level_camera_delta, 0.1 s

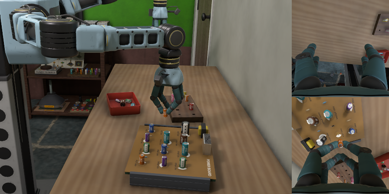R 73 372 915, 1 100 1, -91 0 41, 4, tips 19 -10 129, 19 11 131, -19 5 130, -19 -4 130. L 64 247 1476, 0 100 0, 8 0 -100, 112, tips 19 66 131, 19 -66 131, -19 -66 131, -19 66 131. Base. Camera 480, 1 35 94, 100 -2 0

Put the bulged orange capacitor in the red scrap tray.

R469478550513479496496t500534474i500451446m500455447r500545445 L500500500 B500500500
